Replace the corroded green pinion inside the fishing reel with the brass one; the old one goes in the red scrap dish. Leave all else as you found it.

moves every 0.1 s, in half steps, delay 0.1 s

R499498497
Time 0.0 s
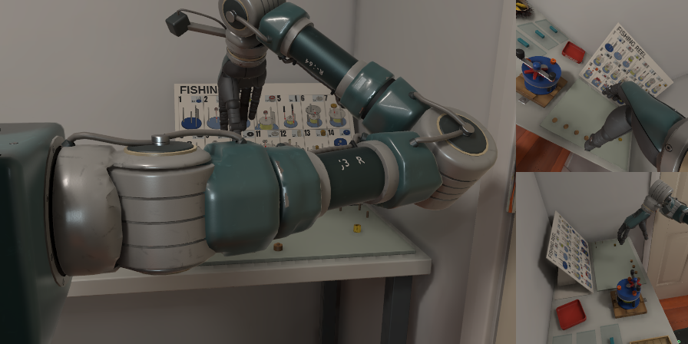C515 R493536454500600500481500598096t515488623i521606624m504606625r487607622l472604602e557533396

R499496497t500506501i500494501m500494500r500494500l500496502
R497494497t500511501i500489501m500488500r500488500l500491504
R497494497t500511501i500488501m500488500r500488500
Rt500512500i500488500m500488500r500488500l500496502
Rt500512500i500489500m500488500r500488500l501494503
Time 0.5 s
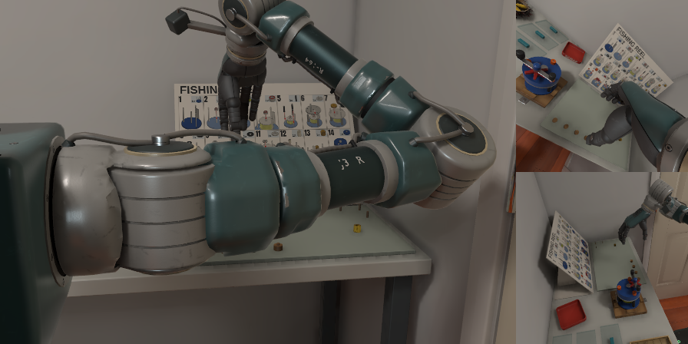C515 R493536454500600500480500598079t515500624i521593626m504594625r488594622l472596606e557533396

Rt500512500i500490500m500488500r500488500l501489503
Rt500512500i500489500m500488500r500488500l500485502
Rt500511500i500489500m500488500r500488500l500487500
Rt500510500i500488500m500488500r500488500l500489500
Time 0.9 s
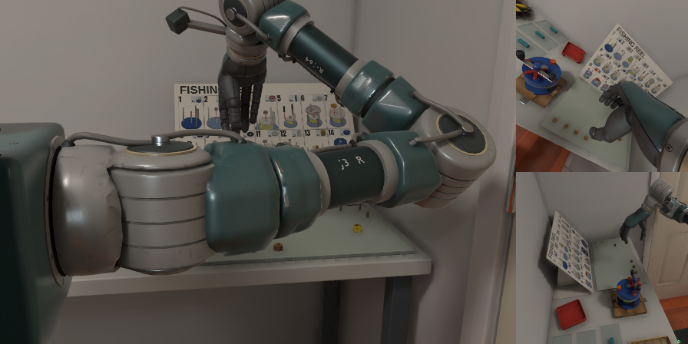C515 R493536454500600500480500598053t515513624i521580626m504580625r488580622l473584609e557533396

R495498496t500509500i500489500m500489500r500493500l500488500
Rt500509500i500494500m500495500r500495500l500495500
Rt500503500i500496500m500497500r500496500l500495500
R499498497l500498500
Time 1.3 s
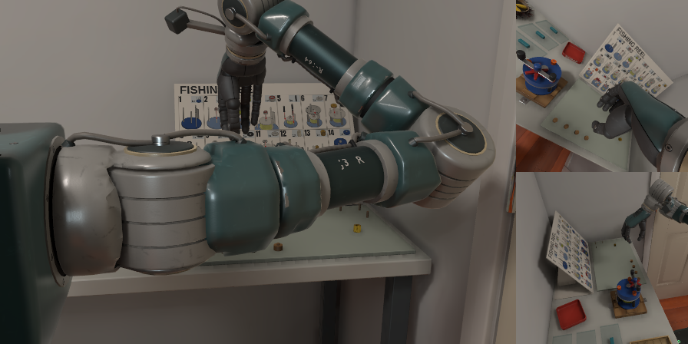C515 R493536454500600500480500598026t515526625i521567626m504567625r488568622l472570609e557533396

Rt501507498i500495499m500497499
R499496497t500502500i500500499m500499500
R499492497i500501500e501494496
R497482497e501482496
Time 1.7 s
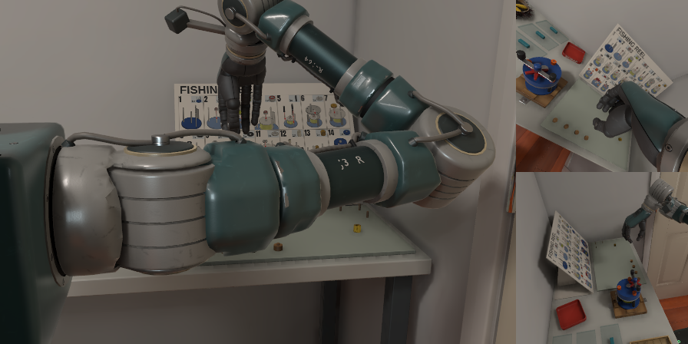C515 R493535454500600500481500598020t515529624i521564625m504565625r488566622l472568609e557533396

R497470497e502470494
R497458497e501464498
R499450497e499462502
R499450497e500458500
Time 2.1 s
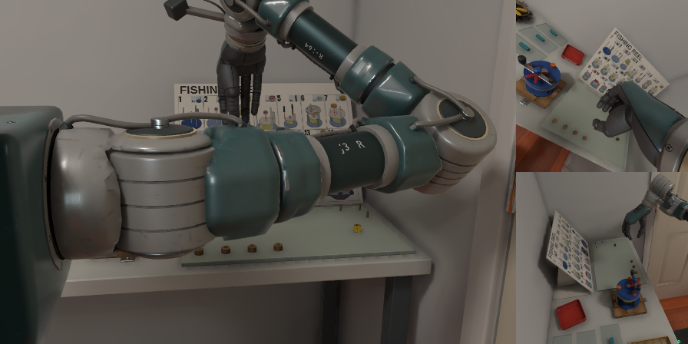C515 R493529454500600500481500598022t515528625i521565626m504565625r488566622l472568609e557526397

R498452499e501454496
R497456497e501456496
R497458497e504462495
R497458497e503458497
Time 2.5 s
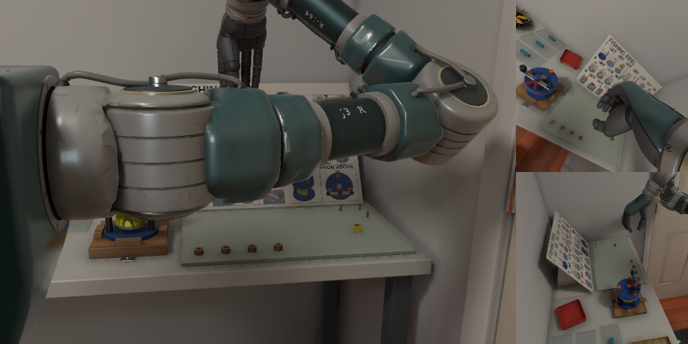C515 R493519454500600500481500598022t515528625i521565626m504565625r488566622l472568609e556517397

R499452497e502454494
R499456497e501458496
R499460497e501464496
R497466497e504468495
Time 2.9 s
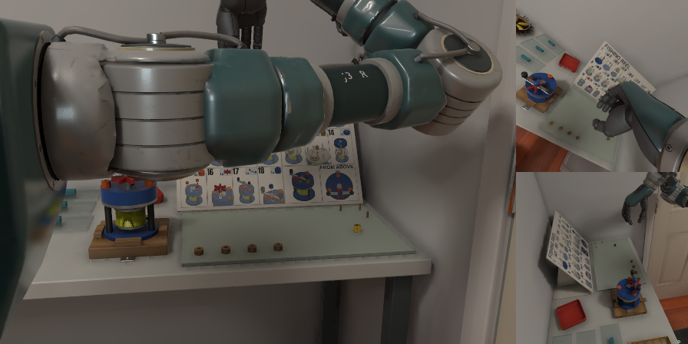C515 R493510454500600500481500598022t515528625i521565626m504565625r488566622l472568609e556509397

R497462497e504462495
R497454497e505456493
R497450497e504450495
R497452497e502452494
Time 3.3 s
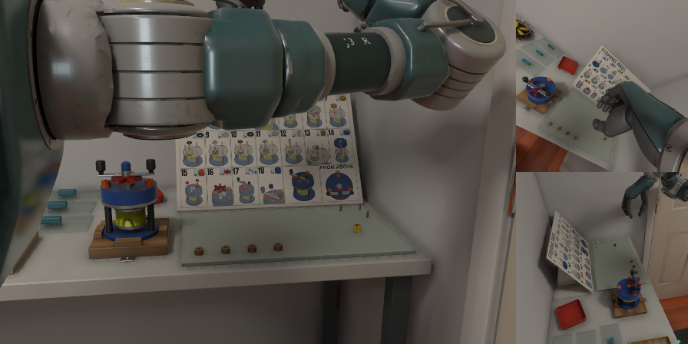C515 R493502454500600500480500598022t515528625i521565626m504565625r488566622l472568609e557500397

R499458497e505460493
R499456497e503460497
R499456497e504456495
R497460497e506454490
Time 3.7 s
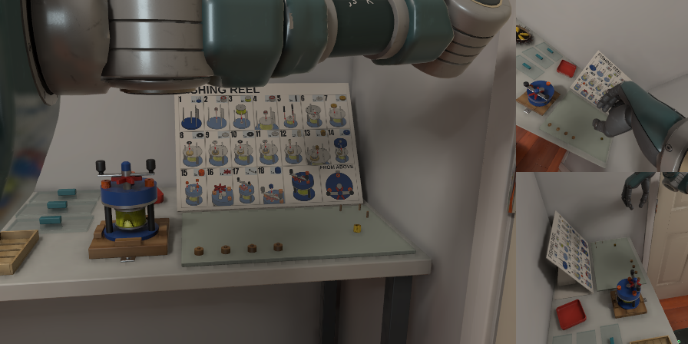C515 R493493454500600500481500598022t515528625i521565626m504565625r488566622l472568609e557491397

R497472497e507462488
R497484497e504478491
hold
hold
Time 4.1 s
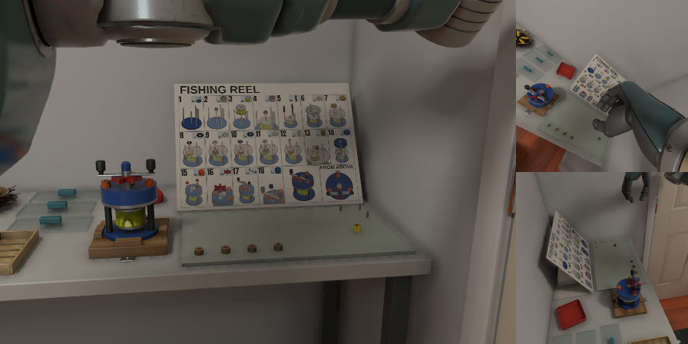C515 R493489454500600500480500598022t515528625i521565626m504565625r488566622l472568609e557486396

hold
hold
hold
B501504499
B502516497
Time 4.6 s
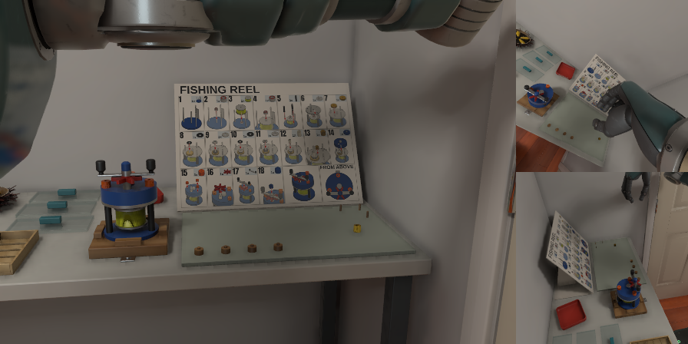C515 R493488454500600500481500598022t515528625i521565626m504565625r488566622l472568609e557486396

B505532494
B507547491
B509556490
B509557489
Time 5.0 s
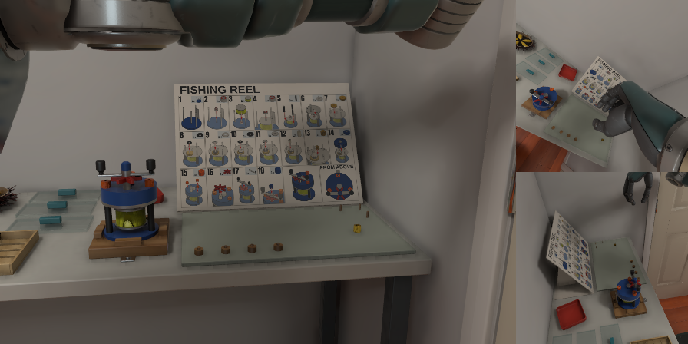C515 R481488452500600500482500598022t515528625i521565626m504565625r488566622l472568609e541485394

B508550491
B506537493
B503519496
hold
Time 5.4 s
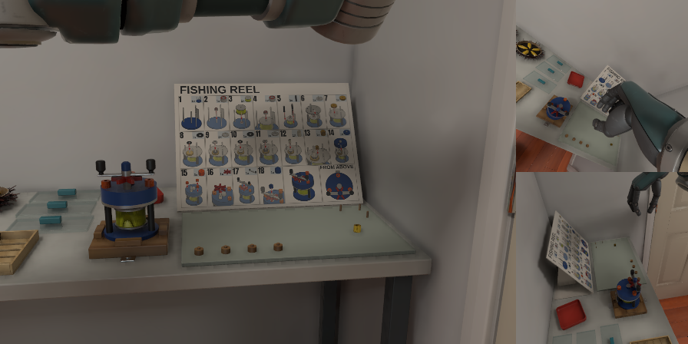C515 R464488451501600500485500599022t515528625i521565626m504565625r488566622l472568609e526486389

hold
hold
hold
R486496497
